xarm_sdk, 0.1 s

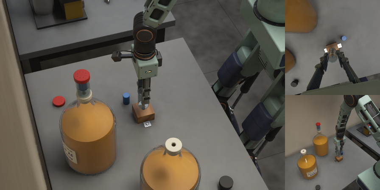R 466 46 116, 0 1 -100, -1 -100 -1, 34. Base. Camera 735 969 1286, -17 -61 -77, -97 26 1
arm.set_servo_cartesian([466.1, 45.6, 115.9, -179.3, -0.2, -0.6])
arm.set_gripper_position(211)
base.move(0.0, 0.0, 0.0)

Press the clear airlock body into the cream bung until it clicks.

arm.set_servo_cartesian([466.0, 58.6, 161.9, -179.3, -0.1, -0.6])
arm.set_gripper_position(0)
base.move(0.1, 0.1, 0.0)
